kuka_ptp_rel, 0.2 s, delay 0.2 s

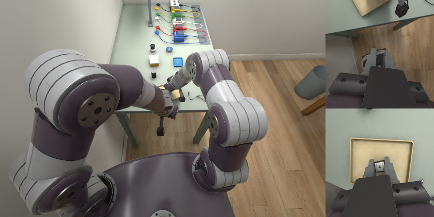R joints 0 22 57 70 -120 -12 99, 547 -151 32, 42 18 -89, 40 -92 0, 25. L joints -51 12 18 119 -37 13 56, 329 -93 152, 32 -18 -93, -50 -87 -1, 20. Torso joints 598. Camera 9 -14 738, 51 -10 -86, -19 -98 0

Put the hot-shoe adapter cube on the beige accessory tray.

R: PTP_REL {A1 0.01, A2 -0.19, A3 0.10, A4 0.10, A5 0.05, A6 0.00, A7 -0.05}
R: GRIP(53.2)
